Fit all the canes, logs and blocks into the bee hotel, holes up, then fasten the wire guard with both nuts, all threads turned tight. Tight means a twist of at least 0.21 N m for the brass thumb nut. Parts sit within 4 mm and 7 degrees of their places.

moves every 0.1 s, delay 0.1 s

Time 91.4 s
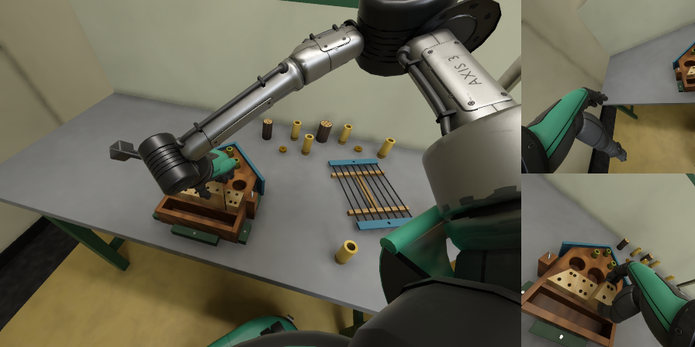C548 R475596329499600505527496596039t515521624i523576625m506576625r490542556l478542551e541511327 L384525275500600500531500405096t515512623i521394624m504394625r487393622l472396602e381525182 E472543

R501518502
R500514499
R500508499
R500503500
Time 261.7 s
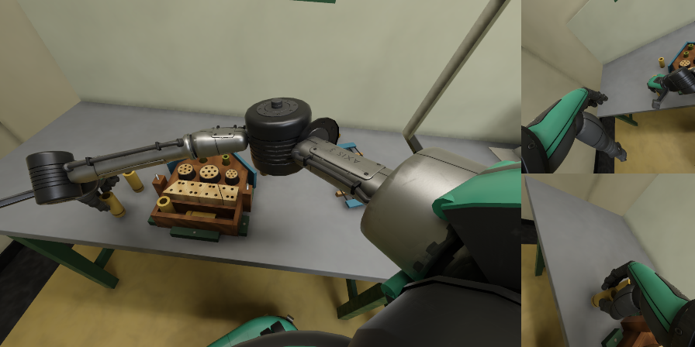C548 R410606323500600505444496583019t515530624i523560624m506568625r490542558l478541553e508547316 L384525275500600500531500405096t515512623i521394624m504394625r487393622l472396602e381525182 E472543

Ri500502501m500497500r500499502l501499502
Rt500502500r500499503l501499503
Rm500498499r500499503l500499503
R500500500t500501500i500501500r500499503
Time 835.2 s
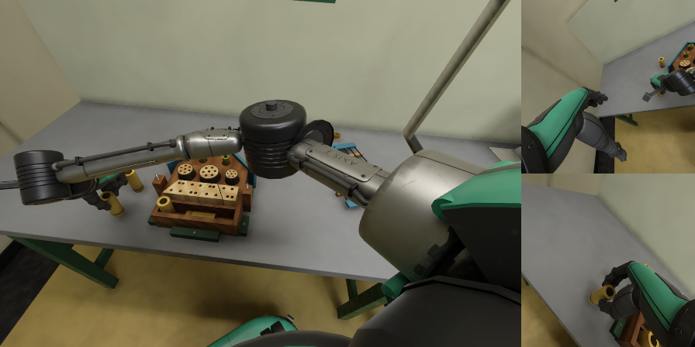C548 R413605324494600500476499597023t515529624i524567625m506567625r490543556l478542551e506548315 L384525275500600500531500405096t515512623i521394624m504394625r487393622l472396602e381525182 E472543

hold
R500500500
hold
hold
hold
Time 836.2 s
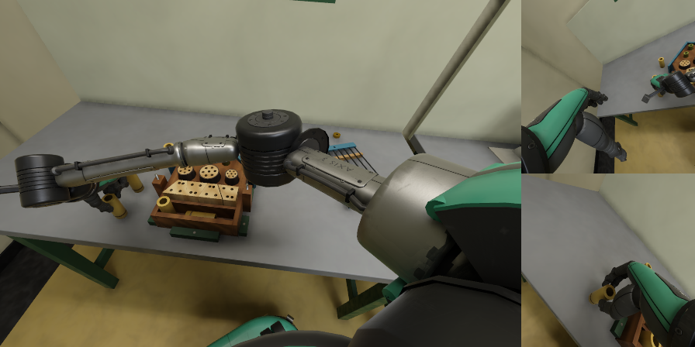C548 R413608324498600500476500597023t515529624i524567625m506567625r490543556l478542551e505550313 L384525275500600500531500405096t515512623i521394624m504394625r487393622l472396602e381525182 E472543

R501502500
hold
hold
hold
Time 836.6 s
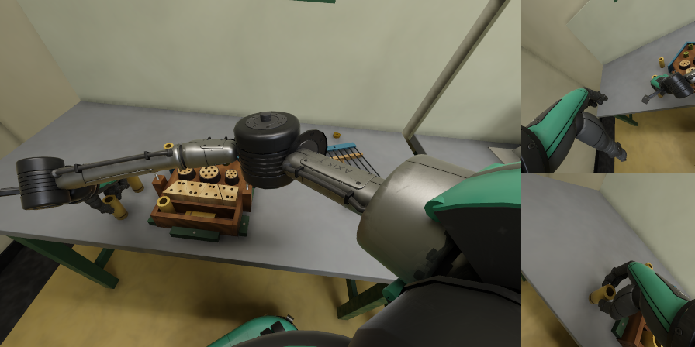C548 R413609324498600500476500597023t515529624i524567625m506567625r490543556l478542551e504550313 L384525275500600500531500405096t515512623i521394624m504394625r487393622l472396602e381525182 E472543

Rt500504499i499497499m500499499
Rt500499500i500499500m500499500
Ri500501500m500501500
Rt500499500i500502500m500502500
Rt500498500i500503500m500503500
Rt500497500i500503500m500503500
Rt500491500i500508500m500508500r500498503l501498502
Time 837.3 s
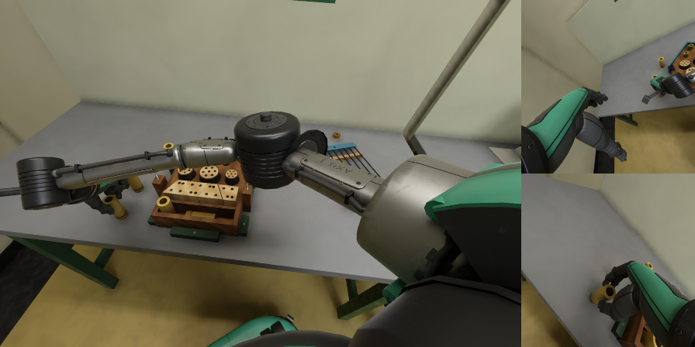C548 R413609324498600500476500597028t515526624i524570625m506569625r490543556l478542551e504550312 L384525275500600500531500405096t515512623i521394624m504394625r487393622l472396602e381525182 E472543

Rt500488500i500510500m500511500r500499503l500499503
Rr500498506l501498506
Rl500499504
hold
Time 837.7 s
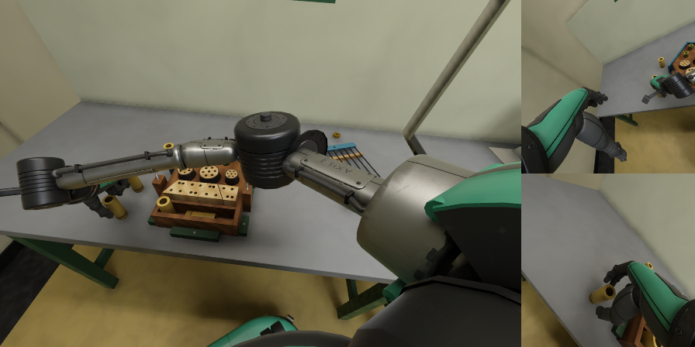C548 R413609324498600500476500597050t515515624i524579625m506580625r490541561l478540555e504550312 L384525275500600500531500405096t515512623i521394624m504394625r487393622l472396602e381525182 E472543

Rr500500502l500500502
Rr500500502
Rr500500502l501500502
Rr500500502
hold
Rr500499501l500500501
R500496500
R500488500
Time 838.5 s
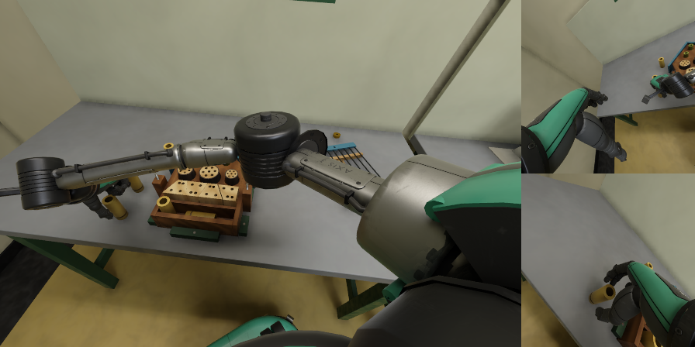C548 R413609324498600500476500597052t515513624i524580625m506580625r490541565l479540559e504550312 L384525275500600500531500405096t515512623i521394624m504394625r487393622l472396602e381525182 E472543

R500476500
R501463500500500499500
R501457500
R500457500500500499500e498478503
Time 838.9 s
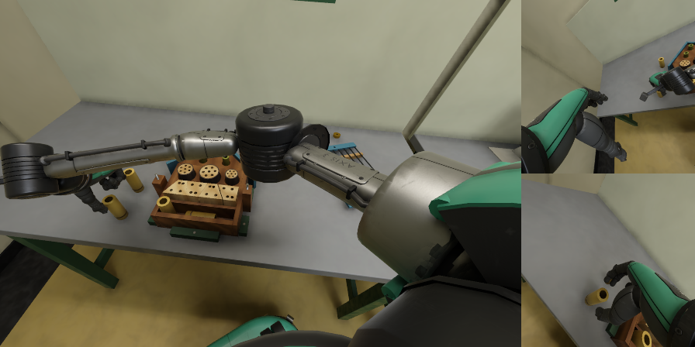C548 R413600324499600500476500597052t515513624i524580625m506580625r490540566l478540560e505547314 L384525275500600500531500405096t515512623i521394624m504394625r487393622l472396602e381525182 E472543

R500467499500500499500e497479502
R500477499e497484501
R500488499e498490501
hold
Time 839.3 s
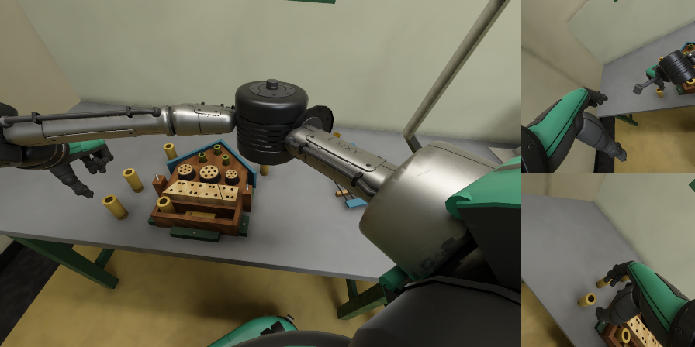C548 R413586324500600500476500597052t515513624i524580625m506581625r490540566l478540560e504539315 L384525275500600500531500405096t515512623i521394624m504394625r487393622l472396602e381525182 E472543

hold
hold
hold
R500507500t500501500m500499500
R499514501t500505500i499498500m500498500l501500499
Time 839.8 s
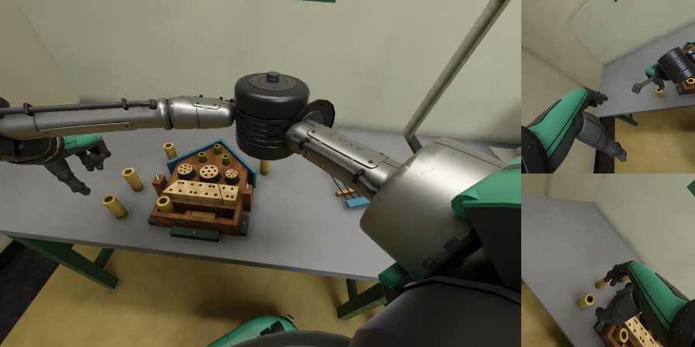C548 R413585324500600500476500597052t515513624i524580625m506581625r490540566l478540560e504537315 L384525275500600500531500405096t515512623i521394624m504394625r487393622l472396602e381525182 E472543

R499523501t500502500i500498500l501500500
R499527501t500502500i500499500
R500523500t500506499i500497500m500497499r500501499l500500499
R500514500t500501500i500499500m500499500r500500501l500499500
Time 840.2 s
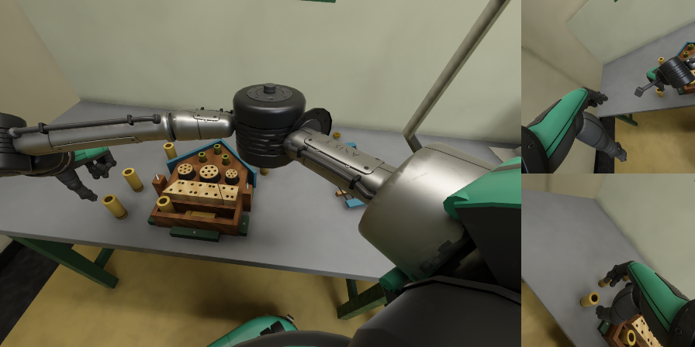C548 R413593324500600500476500597047t515516624i524578625m506579625r490540566l479539559e504542314 L384525275500600500531500405096t515512623i521394624m504394625r487393622l472396602e381525182 E472543

R500506500500500500500t500504500i500497500m500497500r500500499
R500503500t500498500i500499500m501499500r500500501l500500501
Rt500499500
hold
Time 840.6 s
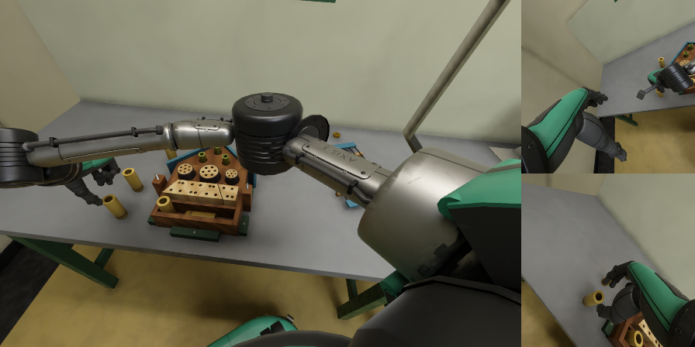C548 R412597324500600500475500597041t515519624i524576625m506576625r490540565l479539559e503544314 L384525275500600500531500405096t515512623i521394624m504394625r487393622l472396602e381525182 E472543

hold
R501505500t500501500
R501511500500501500500t500506500i500497500m499498500r500500498l500500498
R501517500t500503500i500496500m500496500r499500500l501500500
R500517500t500503500i500498500m500498500r500500499l500500499
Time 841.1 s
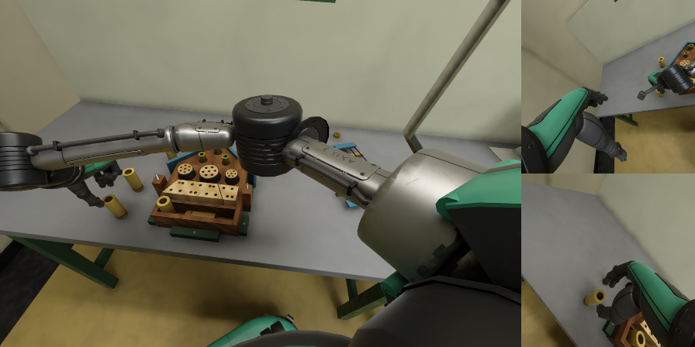C548 R413599324500600500476500597041t515519624i524575625m507576625r490540566l479539559e503545313 L384525275500600500531500405096t515512623i521394624m504394625r487393622l472396602e381525182 E472543

R500514500i500499500r500500501l500500501
R500509499t500499500e500501499
Rt500505499i500497500m500497500r500500499l501500500
Rt500501500i500499500m500499500r500500501
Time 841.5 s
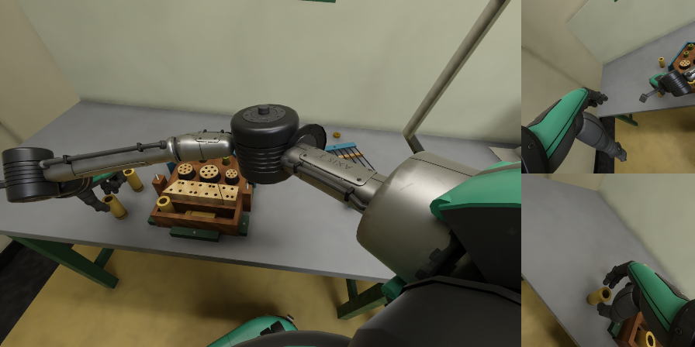C548 R413605324500600500476500597036t515522624i524573625m507574625r490540566l479539559e503547312 L384525275500600500531500405096t515512623i521394624m504394625r487393622l472396602e381525182 E472543

Rt500502500r499500500
Rt500505500i500498500m500498500r500500499l500500499
Rt500503500i500496500m500496500r500501500l500500501
Rt500503500r500500501l500500501
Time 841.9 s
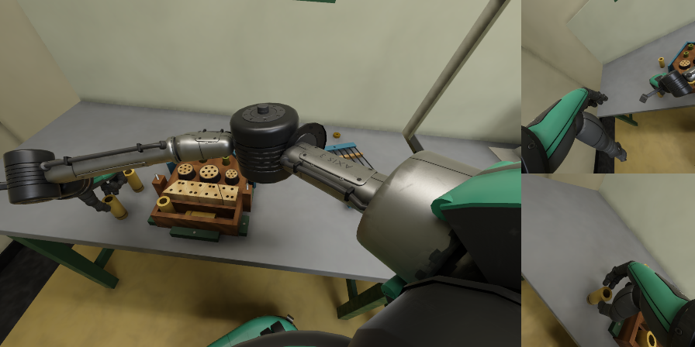C548 R413605324500600500476500597029t515526624i524570625m507571625r490540565l479539559e503547312 L384525275500600500531500405096t515512623i521394624m504394625r487393622l472396602e381525182 E472543

Ri500496500m500496500r500500501
Ri500499500m499500500
Rt500507498i499498499m500498499r500500498l500500498
Rt501512497i499496499m500496499r500500497
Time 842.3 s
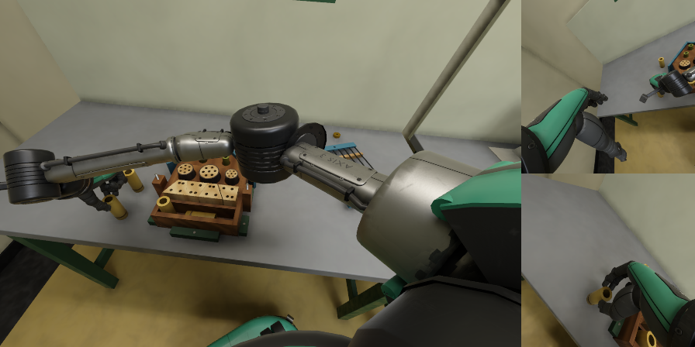C548 R413605324500600500476500597026t515527624i524567625m506568625r490540566l479539560e503547313 L384525275500600500531500405096t515512623i521394624m504394625r487393622l472396602e381525182 E472543

Rt501512497i499495499m500495499r500500497l501500497
Ri499493498m500494498r500500497
Rt501511497i499492498r500500497l501501497
Rm500494498r500500497
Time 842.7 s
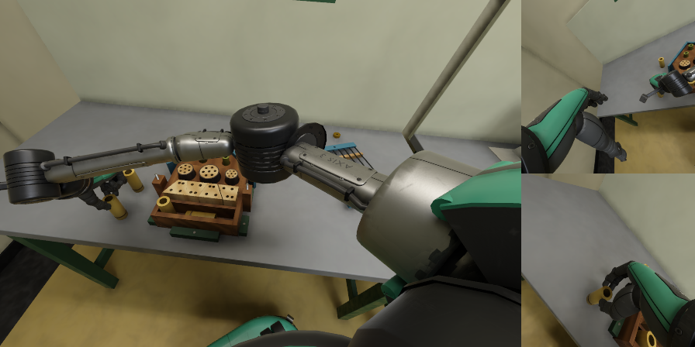C548 R413605324500600500476500597023t515529623i523567625m506567625r490540563l479539557e503547312 L384525275500600500531500405096t515512623i521394624m504394625r487393622l472396602e381525182 E472543

Rr500500497l500500498
Rr500500497l500500498
hold
Rr500501498l500501498
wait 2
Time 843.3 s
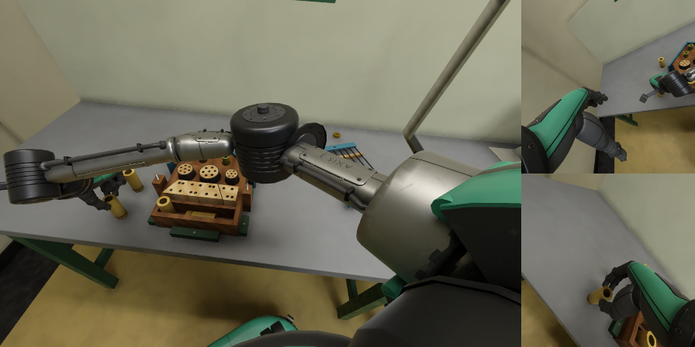C548 R413605324500600500476500597023t515529624i523567625m506567625r490541558l479541552e503547312 L384525275500600500531500405096t515512623i521394624m504394625r487393622l472396602e381525182 E472543

R500494500r500501499l500501499
R500485500
R500470500
R501457500r499501499l500500499
R505445500e504474508
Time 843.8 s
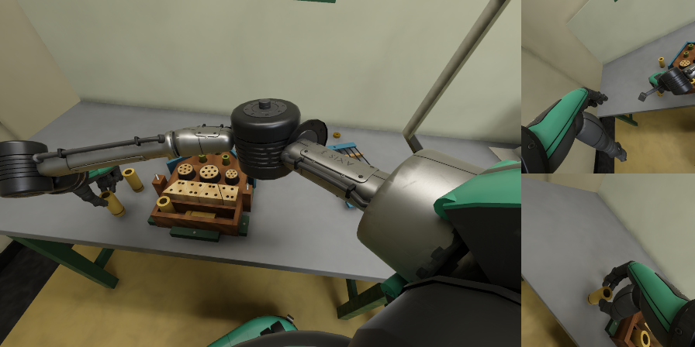C548 R413600324500600500476500597023t515529624i523567625m506567625r490542557l478542552e503545313 L384525275500600500531500405096t515512623i521394624m504394625r487393622l472396602e381525182 E472543

R512441499e510465511
R531453498e526468520
R552471496e542480526
R565489496e554495528
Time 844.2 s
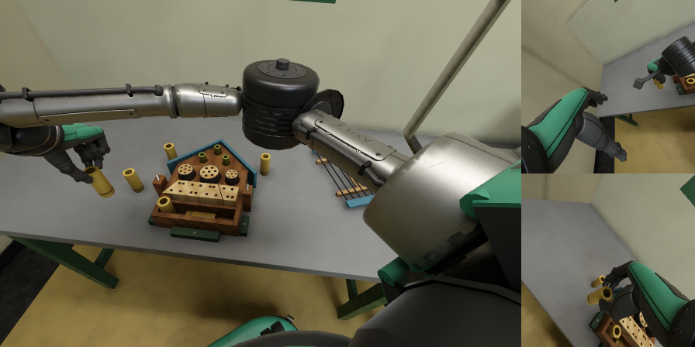C548 R418578324500600500476500597023t515529624i523567625m506567625r490542556l478542551e508533318 L384525275500600500531500405096t515512623i521394624m504394625r487393622l472396602e381525182 E472543

R568495496e559500524
R567502496e557504518
R563505495e556504513
R553511496e549506508
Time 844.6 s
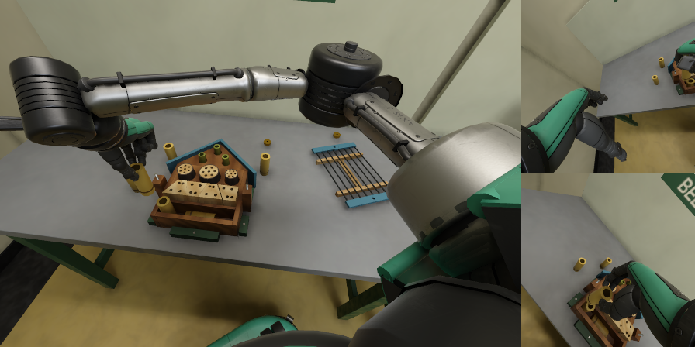C548 R444575322499600500476500597023t515529624i523567625m506567625r490542556l478542551e531532328 L384525275500600500531500405096t515512623i521394624m504394625r487393622l472396602e381525182 E472543

R540516497
R523516498
R510513499
R503508500
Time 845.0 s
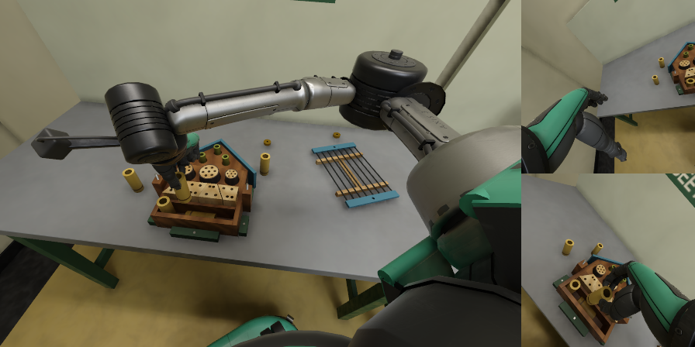C548 R461580321500600500476500597023t515529624i523567625m506567625r490542556l478542551e546534330 L384525275500600500531500405096t515512623i521394624m504394625r487393622l472396602e381525182 E472543

R500504500
R500502500
hold
hold
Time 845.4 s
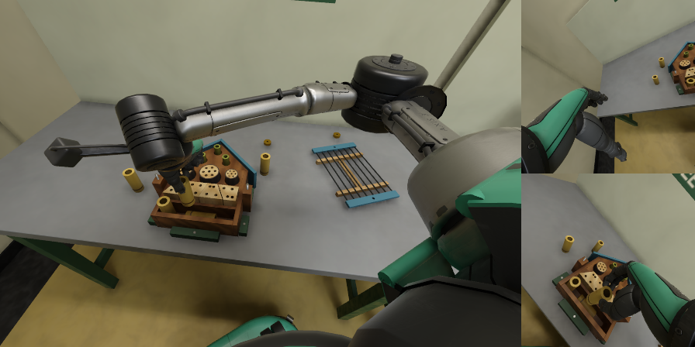C548 R462582321500600500476500597023t515529624i523567625m506567625r490542556l478542551e547535330 L384525275500600500531500405096t515512623i521394624m504394625r487393622l472396602e381525182 E472543

hold
R501502499501500500500
R501504499
R501508499501500500500
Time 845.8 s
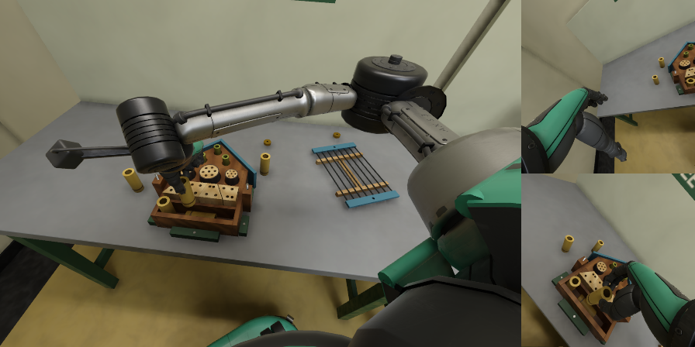C548 R462583321500600500476500597023t515529624i523567625m506567625r490542556l478542551e547536330 L384525275500600500531500405096t515512623i521394624m504394625r487393622l472396602e381525182 E472543

R501511499
R499512500
R497511500
R497508500
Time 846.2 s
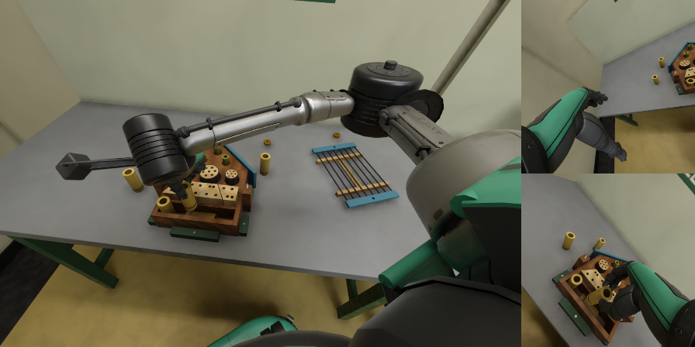C548 R462587321500600501476499597023t515529624i523567625m506567625r490542556l478542551e547537330 L384525275500600500531500405096t515512623i521394624m504394625r487393622l472396602e381525182 E472543

R498505500
hold
hold
R500500500
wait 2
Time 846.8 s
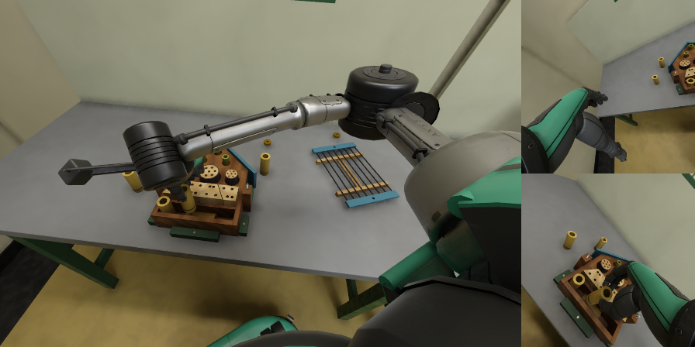C548 R461589321500600501476499597023t515529624i523567625m506567625r490542556l478542551e546539330 L384525275500600500531500405096t515512623i521394624m504394625r487393622l472396602e381525182 E472543

R500501500
R500502500
R500505500
R500507500
R500508500
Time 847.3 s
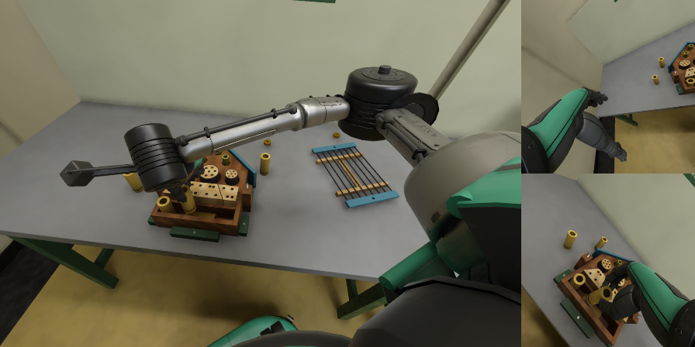C548 R461591321500600501476499597023t515529624i523567625m506567625r490542556l478542551e546539330 L384525275500600500531500405096t515512623i521394624m504394625r487393622l472396602e381525182 E472543

R500507500
hold
R501501500
Ri500494499m499494498r500501500
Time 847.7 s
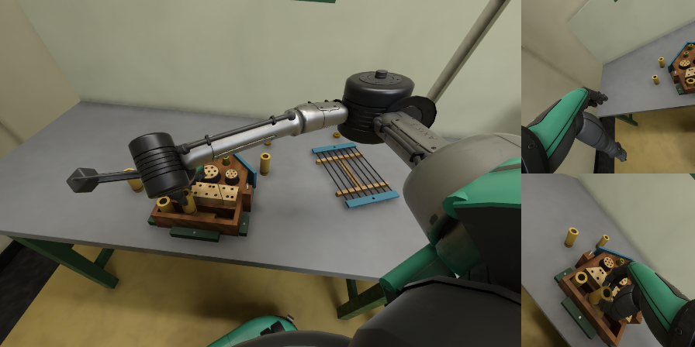C548 R461593321500600501476499597023t515529624i523567625m506567625r490542556l478542551e546541330 L384525275500600500531500405096t515512623i521394624m504394625r487393622l472396602e381525182 E472543

hold
hold
R500504499500500501500e500498500
R500509499
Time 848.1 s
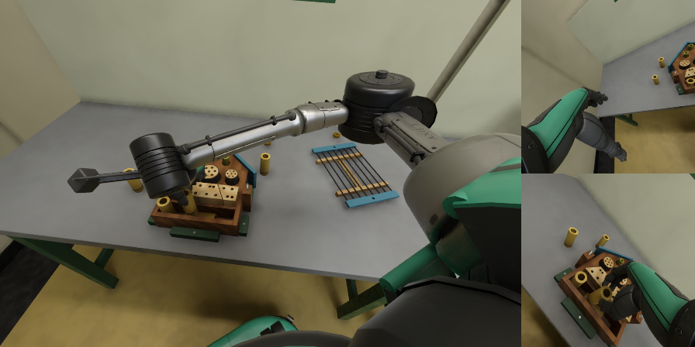C548 R461593321500600501476499597022t515529624i524567625m505566624r490543556l478542551e546541330 L384525275500600500531500405096t515512623i521394624m504394625r487393622l472396602e381525182 E472543

R500514500
R500516500
R500512500
hold
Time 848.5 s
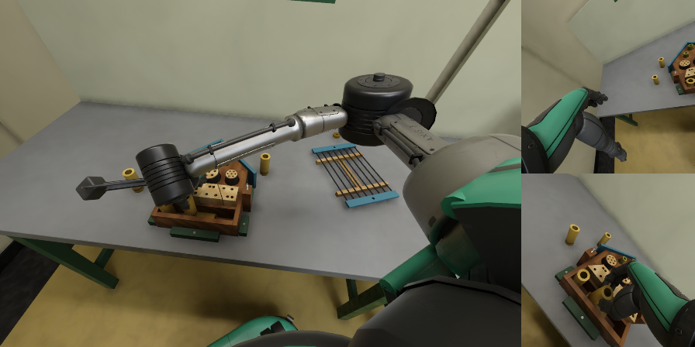C548 R461598321499600501476499597022t515529623i525567625m505566624r490543556l478542551e546542330 L384525275500600500531500405096t515512623i521394624m504394625r487393622l472396602e381525182 E472543

hold
Ri498493498m501497499
hold
hold
R500496500
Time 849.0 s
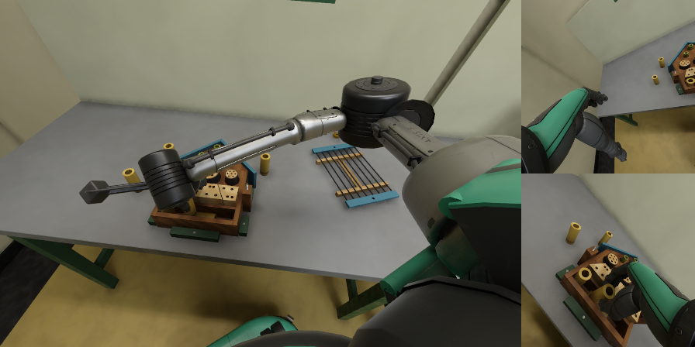C548 R461599321499600501476499597022t515529623i524567625m506566624r490543556l478542551e546543329 L384525275500600500531500405096t515512623i521394624m504394625r487393622l472396602e381525182 E472543

R500489500
R500481500
R500477499
R500481499
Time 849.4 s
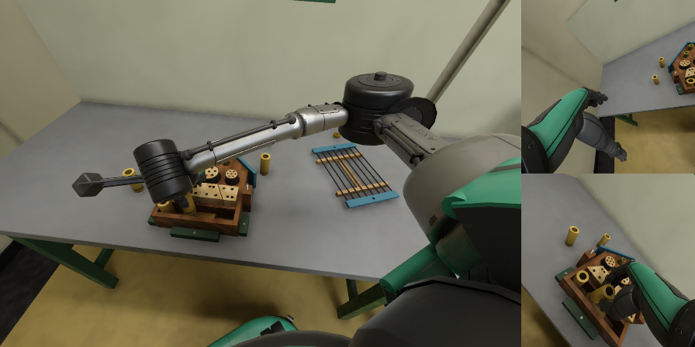C548 R461594321499600501476499597022t515529623i524568625m506566624r490543556l478542551e546541329 L384525275500600500531500405096t515512623i521394624m504394625r487393622l472396602e381525182 E472543

R500488500
R500494500
hold
R500498500
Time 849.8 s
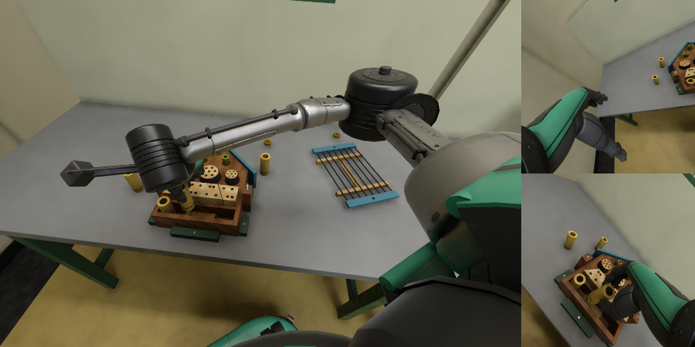C548 R461590321499600501476499597022t515529623i524568625m506566624r490543556l478542551e546539330 L384525275500600500531500405096t515512623i521394624m504394625r487393622l472396602e381525182 E472543

hold
hold
hold
R500492500e500493501
R498482500
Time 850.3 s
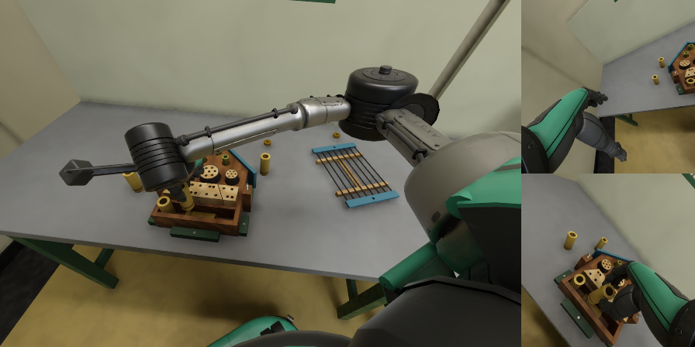C548 R461590321499600501476499597022t515529623i524568625m506566624r490543556l478542551e546539330 L384525275500600500531500405096t515512623i521394624m504394625r487393622l472396602e381525182 E472543

R486470501
R471466501t503511497i499492498
R453473503
R439486504500499500500e447491490
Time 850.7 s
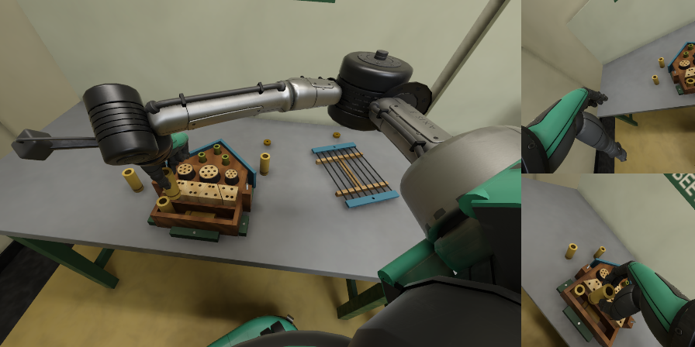C548 R453578321499600501476499597022t516529623i524567625m506566624r490543556l478542551e541534330 L384525275500600500531500405096t515512623i521394624m504394625r487393622l472396602e381525182 E472543

R432496505e442494484
R431501505e443497479
R435510504e447502475
R442522504e451508472
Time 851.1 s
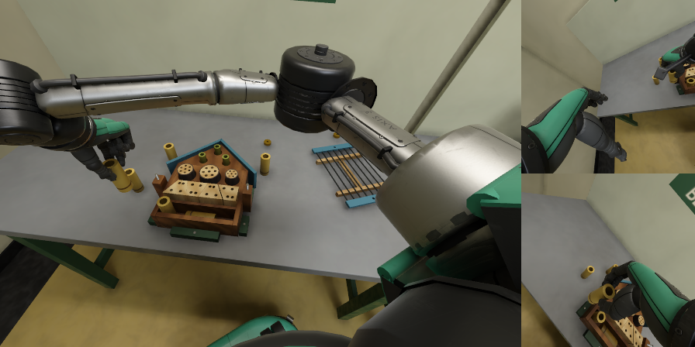C548 R427577323500600500476500597022t516529624i525567625m506566624r490543556l478542551e518532324 L384525275500600500531500405096t515512623i521394624m504394625r487393622l472396602e381525182 E472543

R462541503e470518479
R484555502501500502500e488525489
R498556501e499530496
R501546500e502531496
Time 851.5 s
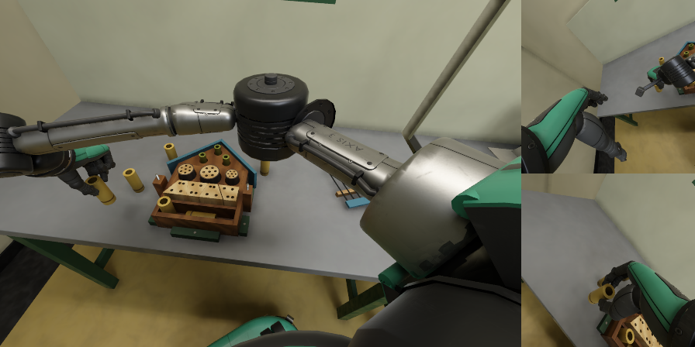C547 R413594324500600501476499597022t516529624i525567625m506566624r490543556l478542551e504538315 L384525275500600500531500405096t515512623i521394624m504394625r487393622l472396602e381525182 E472543

R501531500t500511498e501524496
R500517500
R500508500
R501504499
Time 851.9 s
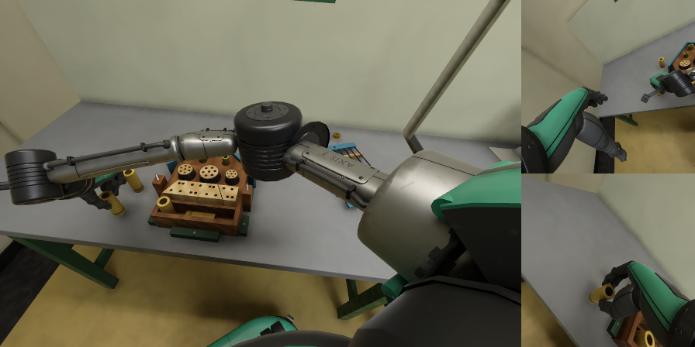C548 R413605324499600501476499597022t515529624i524567625m506566624r490543556l478542551e504547313 L384525275500600500531500405096t515512623i521394624m504394625r487393622l472396602e381525182 E472543

R501502500t502510497m500498500
Rt502509497i498493498m500499500
Rt501508498i498494498
Rt501507498
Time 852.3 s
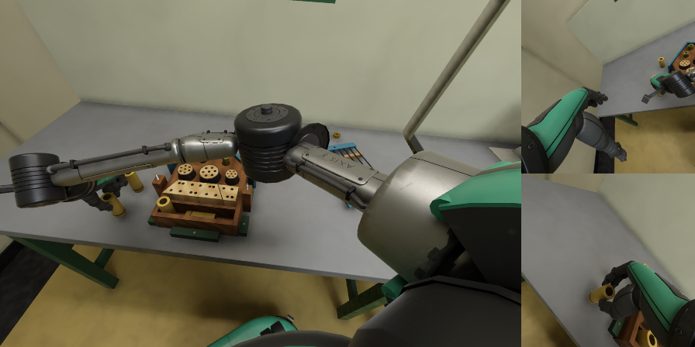C548 R413606324499600501476499597023t516529624i524568625m506566625r490543556l478542551e504548313 L384525275500600500531500405096t515512623i521394624m504394625r487393622l472396602e381525182 E472543

Rt501509497i499493498m500498499
Rt501511497i499492498m500497499
R500500500
R499502500499500499500t501512497i499491498m500496499
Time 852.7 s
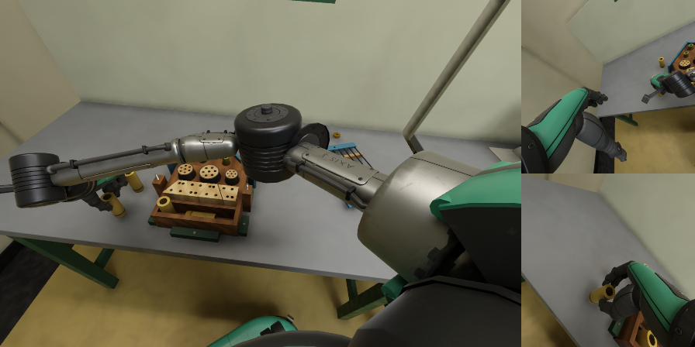C548 R413606324499600501476499597023t516529624i524568625m506566624r490543556l478542551e504548313 L384525275500600500531500405096t515512623i521394624m504394625r487393622l472396602e381525182 E472543

R499505500498500497500
R499505500
R500504500
R500503500
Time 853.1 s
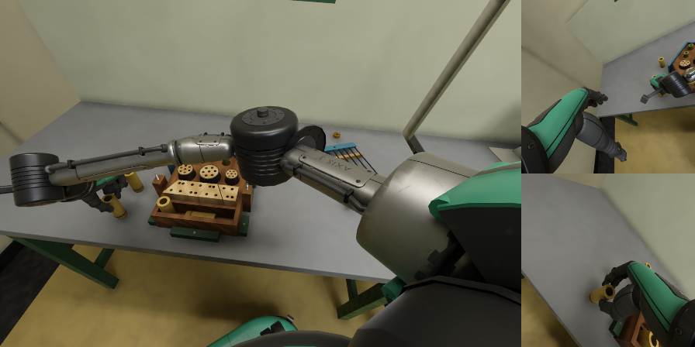C548 R413608324501600499476501597022t515529624i524567625m506566625r490543556l478542551e503548312 L384525275500600500531500405096t515512623i521394624m504394625r487393622l472396602e381525182 E472543

hold
hold
hold
R500500500499500499500t501506499i499496499m500498500
Rt500501500i500499500m500499500
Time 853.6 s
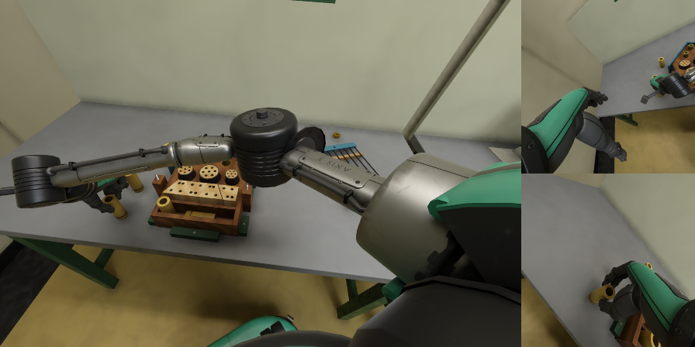C548 R413608324502600499476501597022t515529624i524567625m506566625r490543556l478542551e503548312 L384525275500600500531500405096t515512623i521394624m504394625r487393622l472396602e381525182 E472543

R500500500500500500500t500499500i500501500m500501500
Rt500499500i500502500m500502500
Rt500498500i500503500m500503500
Rt500498500i500503500m500503500
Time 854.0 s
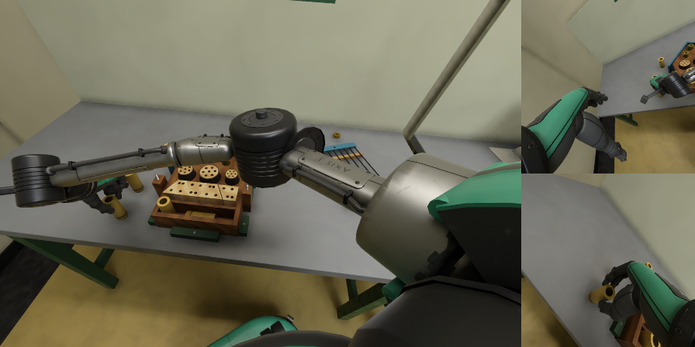C548 R413608324502600499476501597026t515527624i524569625m506567625r490543556l478542551e503548312 L384525275500600500531500405096t515512623i521394624m504394625r487393622l472396602e381525182 E472543

Rt500491500i500508500m500509500r500498503l500499503
Rt500488500i500510500m500511500r500497504
Ri499507500r500498506l501498506
Rt500494500r500499505l501500504
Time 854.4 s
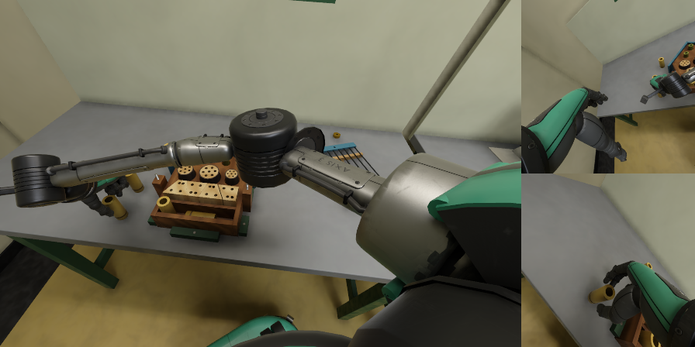C548 R413609324502600499476501597045t515517624i524578625m506577625r490540559l478541553e503549312 L384525275500600500531500405096t515512623i521394624m504394625r487393622l472396602e381525182 E472543

hold
Ri500501500r500500502l500500502
Rr500500502
Rr500500502
Rl500500501
Rr500500501
